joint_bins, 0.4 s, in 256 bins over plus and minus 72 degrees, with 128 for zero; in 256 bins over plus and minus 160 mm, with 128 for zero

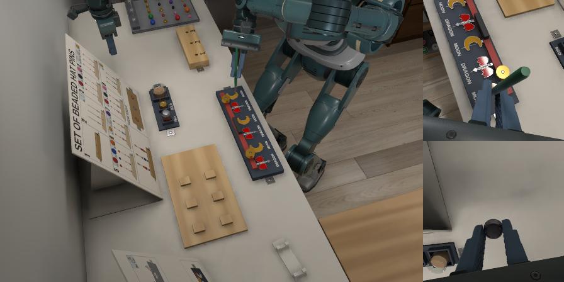R joints 109 46 -104 60 -79 95 -143, 565 -390 118, 1 0 -100, -41 -91 0, 24. L joints 119 -2 -102 111 -92 95 -44, 376 -25 104, 54 27 -80, 46 -89 0, 7. Torso joints 248. Base. Camera 1024 535 843, -43 -45 -78, -70 72 -3

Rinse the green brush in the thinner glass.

128 128 128 128 128 128 128 41 129 129 130 128 130 129 126 1 128 128 128 128
